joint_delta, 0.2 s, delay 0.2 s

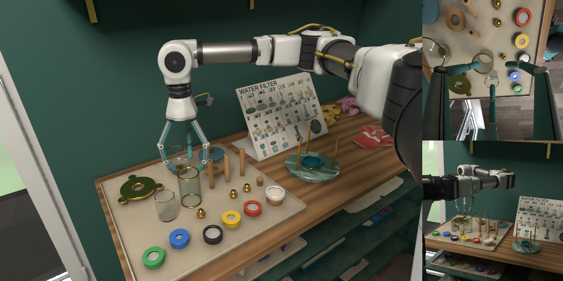R joints 89 77 -86 98 -91 92 98, 466 -418 172, 0 0 -100, -23 97 0, 70, tips 0 -41 199, 36 21 199, -36 21 199. Torso joints 389. Base. Camera 197 157 575, 28 -84 -47, -95 -29 -6

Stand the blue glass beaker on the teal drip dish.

R467386495423480463490500t500500500i500500500m500500500 B500500500
